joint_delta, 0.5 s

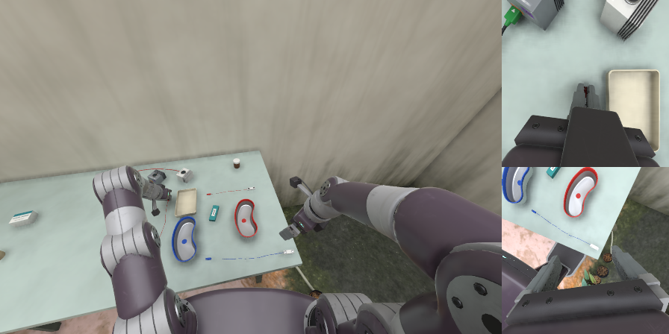R joints 0 -13 5 142 23 36 119, 307 -136 1064, 22 23 -95, 70 -71 -1, 94. L joints 29 69 -10 85 -128 -16 103, 588 429 823, 46 1 -89, 1 -100 0, 8. Torso joints 696. Base. Camera 25 1 1577, 73 0 -69, 0 -100 0

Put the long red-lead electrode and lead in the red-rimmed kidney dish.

L563269547731664464211492 B500500500
